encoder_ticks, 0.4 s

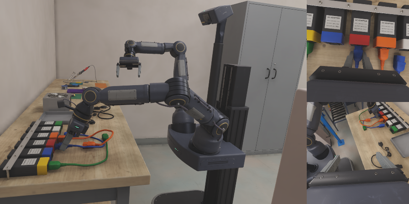R joints -1 3 -3 87 27 83 101, 425 -164 246, 13 72 -68, 97 -25 -7, 110. L joints 17 53 35 56 124 -56 19, 728 263 19, 48 0 -88, 0 -100 0, 25. Torso joints 385. Camera 631 1135 411, -26 -94 -23, -96 25 7
2032,2082,2011,3041,2357,2989,3198,110,2236,2647,2445,2681,3453,1412,2262,25,385

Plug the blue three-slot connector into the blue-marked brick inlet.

2032,2084,2011,3040,2357,2989,3198,110,2289,2616,2469,2688,3481,1392,2206,0,385
